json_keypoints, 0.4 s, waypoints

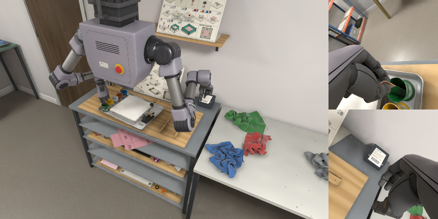R 379 -328 253, -9 0 -100, 100 -1 -9, 31, tips 15 24 124, 22 69 125, 5 70 125, -11 40 66, -27 38 59. L 192 364 96, 19 -3 -98, 77 63 13, 0, tips 15 -38 124, 21 -53 125, 5 -53 125, -12 -42 56, -27 -39 51. Base. Camera -744 -595 1019, 71 34 -61, 45 -89 2
{"right": {"points": [389.6, -327.9, 372.2, 353.8, -327.3, 254.8, 404.9, -327.7, 250.4], "thumb": [15.0, 23.5, 124.4], "index": [22.5, 69.4, 125.0], "middle": [5.0, 70.1, 125.2], "ring": [-11.3, 40.2, 65.9], "little": [-27.1, 37.7, 59.5]}, "left": {"points": [169.5, 367.7, 213.6, 200.1, 369.8, 97.1, 184.7, 357.3, 94.6], "thumb": [14.7, -37.7, 123.8], "index": [20.9, -53.0, 125.3], "middle": [5.0, -52.5, 124.9], "ring": [-11.6, -41.6, 56.4], "little": [-27.5, -39.0, 51.5]}, "base": [0.0, 0.0, 0.000]}

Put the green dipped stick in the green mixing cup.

{"right": {"points": [389.7, -327.9, 372.4, 353.8, -327.3, 255.0, 405.1, -327.7, 250.6], "thumb": [14.7, 23.4, 124.9], "index": [22.4, 70.3, 125.2], "middle": [5.0, 70.5, 125.4], "ring": [-11.4, 40.2, 66.0], "little": [-27.6, 37.6, 58.8]}, "left": {"points": [169.7, 367.6, 213.8, 206.8, 375.0, 98.5, 178.4, 351.9, 93.8], "thumb": [14.7, -28.7, 123.8], "index": [22.0, -63.1, 125.3], "middle": [5.0, -62.8, 124.8], "ring": [-11.6, -40.7, 60.2], "little": [-27.5, -38.1, 54.7]}, "base": [0.0, -0.1, 0.000]}
